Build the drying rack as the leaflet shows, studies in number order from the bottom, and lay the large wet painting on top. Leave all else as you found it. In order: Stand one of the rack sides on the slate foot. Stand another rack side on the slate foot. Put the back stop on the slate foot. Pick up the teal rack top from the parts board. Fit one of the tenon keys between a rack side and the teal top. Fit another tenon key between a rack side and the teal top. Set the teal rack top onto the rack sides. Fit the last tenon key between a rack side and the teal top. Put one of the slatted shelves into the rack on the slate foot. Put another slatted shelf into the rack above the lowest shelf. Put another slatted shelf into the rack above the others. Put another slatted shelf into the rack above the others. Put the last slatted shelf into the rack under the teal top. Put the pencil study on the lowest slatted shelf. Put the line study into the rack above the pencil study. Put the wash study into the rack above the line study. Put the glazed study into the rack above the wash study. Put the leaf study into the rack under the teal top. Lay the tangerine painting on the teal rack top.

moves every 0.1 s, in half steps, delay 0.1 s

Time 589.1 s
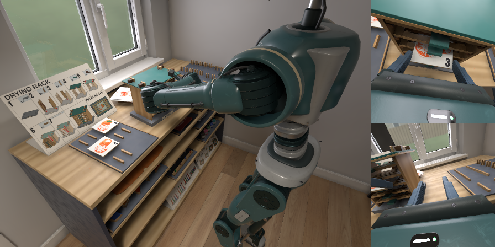C537 R512628516421499561561500579046e624602498 L472630483438562548561499579099e476579389

L486502512
L492502506
hold
hold
L500500500
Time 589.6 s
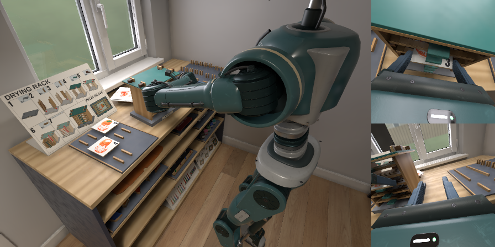C537 R512628516421499561561500579046e624602498 L469631485438562548561499579099e477579390

hold
L500500500500500500510
L500500500500500500507
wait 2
L501500499
L507498495
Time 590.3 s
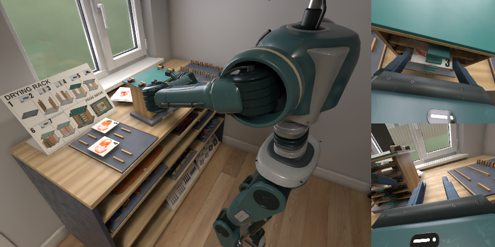C537 R512628516421499561561500579046e624602498 L469631485438562548561499579106e477579390

L514498488
R497500497 L524498476e493494493
R492500490 L531496466e489496488
R478500477 L522496455
R461500462 L507502442500498500500
